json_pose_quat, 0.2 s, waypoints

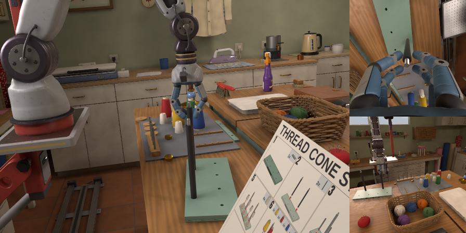R 643 -9 200, 1 0 -100, -96 28 0, 20, tips 19 -17 147, 18 18 146, -18 18 147, -18 -18 146. Base. Camera 487 -947 458, 11 96 -27, 99 -14 -8
{"arm": {"position": [0.643, -0.009, 0.200], "rotation": [0.003, -0.601, 0.799, -0.001], "gripper": 0.020, "thumb": [0.019, -0.017, 0.147], "index": [0.018, 0.018, 0.146], "middle": [-0.018, 0.018, 0.147], "ring": [-0.018, -0.018, 0.146]}, "base": [0.000, 0.000, 0.000]}

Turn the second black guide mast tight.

{"arm": {"position": [0.644, -0.009, 0.200], "rotation": [0.003, -0.575, 0.818, -0.001], "gripper": 0.009, "thumb": [0.019, -0.012, 0.147], "index": [0.018, 0.012, 0.146], "middle": [-0.018, 0.011, 0.147], "ring": [-0.018, -0.013, 0.146]}}
